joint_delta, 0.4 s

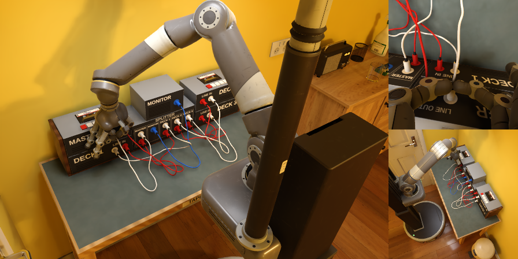R joints 5 47 46 100 -72 61 -44, 601 243 146, 17 -9 -98, -7 99 -10, 0, tips 0 -14 158, 30 98 175, 0 9 160, -30 102 174. Torso joints 805. Camera -363 570 996, 63 -45 -63, -55 -83 4

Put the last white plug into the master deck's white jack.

R501499500502500499501514t500487501i500516490m500513500r500516488
